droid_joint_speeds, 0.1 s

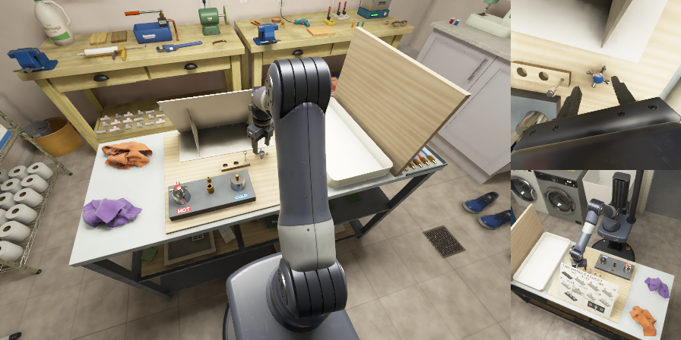R joints 8 47 72 0 62 -35, 580 -70 75, -1 1 -100, 46 -89 -1, 58. Torso joints 523. Base. Head -17 52. Camera 14 131 682, 59 -18 -79, -30 -96 0

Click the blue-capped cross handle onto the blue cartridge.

[0.02, 0.03, -0.01, 0.00, -0.02, -0.02, 0.47, 0.000, 0.000, 0.000, 0.00, 0.00, 0.00]
